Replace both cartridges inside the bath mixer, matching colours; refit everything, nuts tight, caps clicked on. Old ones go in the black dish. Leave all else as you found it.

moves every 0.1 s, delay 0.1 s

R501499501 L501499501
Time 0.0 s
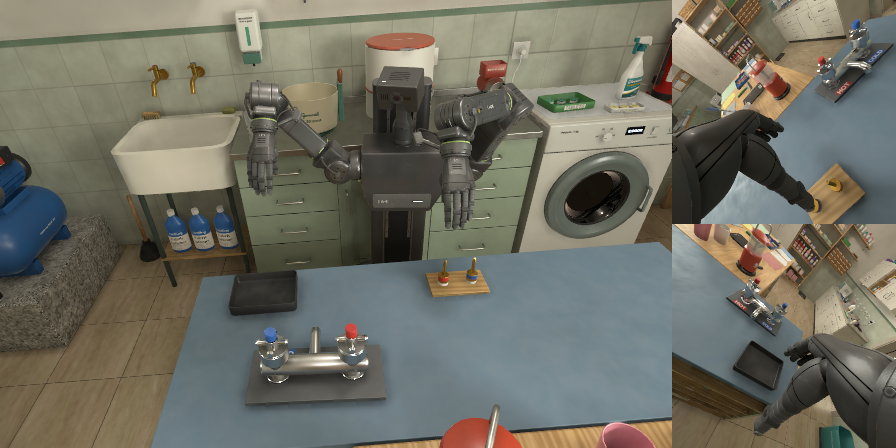C535 R454619474500600500492500400081t513490603i518589604m503590605r489590602l476588586e443602567 L554624440500600500508500600081t513510603i518411604m503410605r489410602l476412586e607596517

R501498501 L501498501
R501494501e500495499 L501495501e499496499
R501488501e500489499 L501489501e500490499
R501482501e500482499 L501483501e500483499
R502476501e500477499 L501476501e500478499
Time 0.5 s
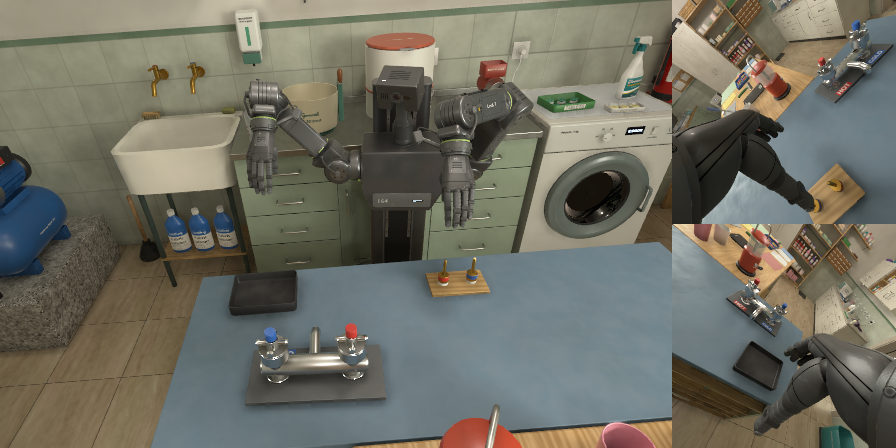C535 R454617474500600500492500400081t513490603i518589604m503590605r489590602l476588586e443599566 L554622440500600500508500600081t513510603i518411604m503410605r489410602l476412586e607593517

R502471501e501473499 L501471501e499475499
R501466501e502471498 L501466501e498473499
R501467501e502471498 L501468501e498473499
R501470501e501472498 L501470501e499473499
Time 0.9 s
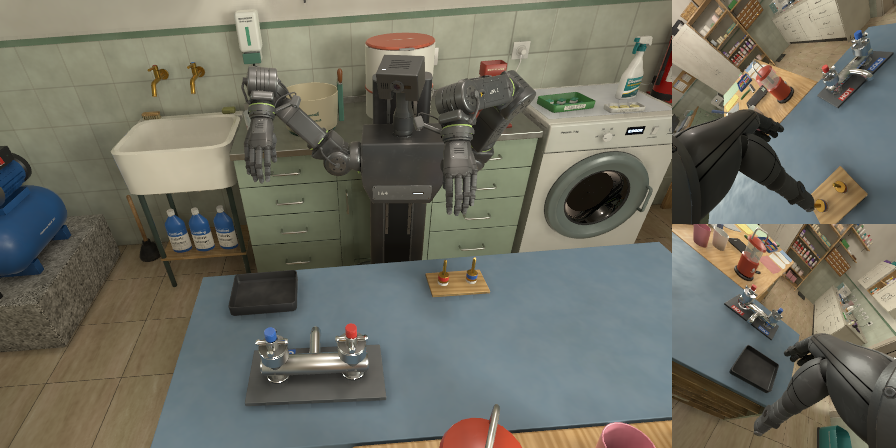C535 R454607474500600500492500400081t513490603i518589604m503590605r489590602l476588586e443590566 L554612440500600500508500600081t513510603i518411604m503410605r489410602l476412586e607584517

R501473501e500473499 L501473501e500473499
R501473501e500473499 L501472501e500473499
R501472501e500472499 L502472501e500473500
R501471501e501472499 L502471501e499473500
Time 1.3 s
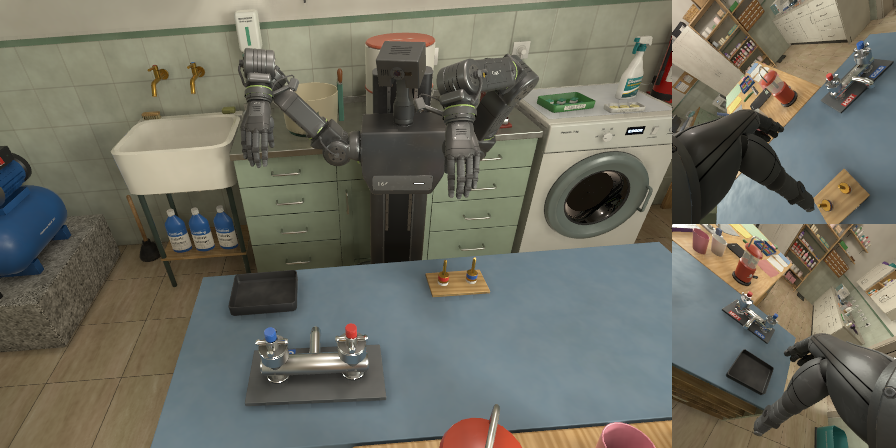C535 R454598474500600500492500400081t513490603i518589604m503590605r489590602l476588586e443581566 L554603440500600500508500600081t513510603i518411604m503410605r489410602l476412586e607575517

R501472501e500473499 L502472501e500473500
R501471501e500473499 L501472501e499473499
R501471501e500472499 L501472501e500473499
R501472501e500472499 L501473501e500473499
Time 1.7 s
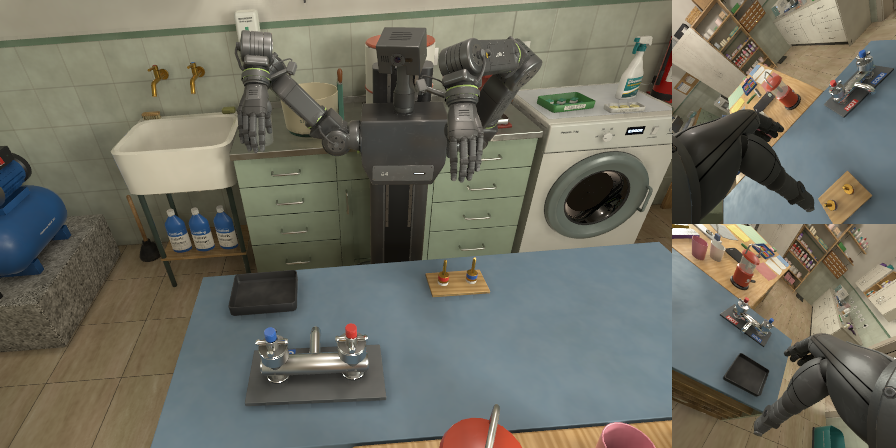C535 R454589474500600500492500400081t513490603i518589604m503590605r489590602l476588586e443571566 L554593440500600500508500600081t513510603i518411604m503410605r489410602l476412586e607566517

R501472501e500472500 L501473501e500473499
R502473502e500473500 L501473502e500473499
R502472502e500473499 L501472502e500473499
R502472501e500473499 L501472502e499473499
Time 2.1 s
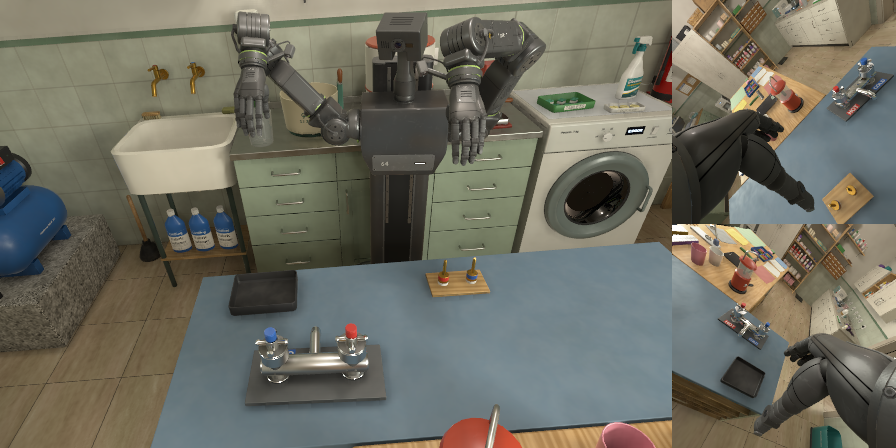C535 R454581474500600500492500400081t513490603i518589604m503590605r489590602l476588586e443564566 L554585439500600500508500600081t513510603i518411604m503410605r489410602l476412586e607559517

R501471501e500472499 L501471501e499473499
R501471501e501472499 L501471501e499473499
R501472501e500472499 L502472501e500473499
R501472501e500472499 L502473501e500473499
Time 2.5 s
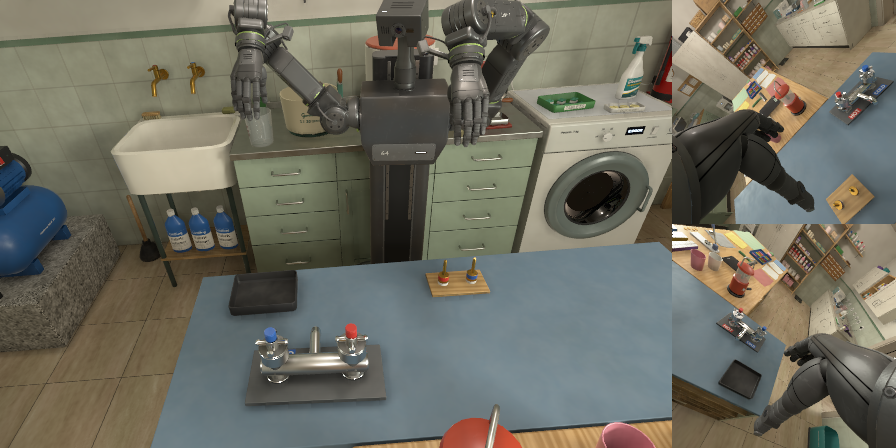C535 R454571474500600500492500400081t513490603i518589604m503590605r489590602l476588586e443555566 L554576440500600500508500600081t513510603i518411604m503410605r489410602l476412586e607550517

R501474501e499473500 L502475501e501473499
R501478501e498474501 L501479501e501473499
R502484501e498481500 L501484501e501480499
Re499489500
